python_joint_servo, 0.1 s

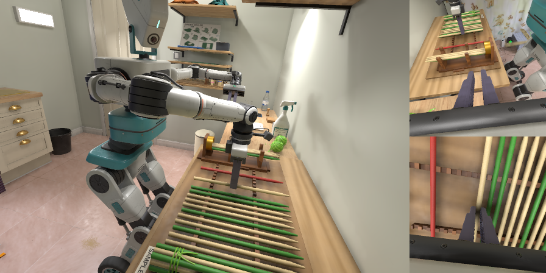R joints 97 39 -107 88 -84 78 -131, 514 -214 58, 0 0 -100, -1 -100 0, 11. L joints 102 75 -102 87 -32 81 -84, 441 282 217, -2 -82 -58, -100 3 0, 16. Torso joints 308. Base. Camera 495 -810 467, -16 91 -38, 98 20 8
right.servo_j([1.698, 0.673, -1.869, 1.543, -1.468, 1.357, -2.289])
right.gripper.move(0.011)
left.servo_j([1.779, 1.306, -1.786, 1.520, -0.566, 1.416, -1.473])
left.gripper.move(0.016)
torso.move(0.308)
base.move(0.000, 0.000, 0.000)

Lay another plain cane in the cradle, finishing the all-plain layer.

right.servo_j([1.722, 0.603, -1.818, 1.488, -1.409, 1.400, -2.278])
right.gripper.move(0.008)
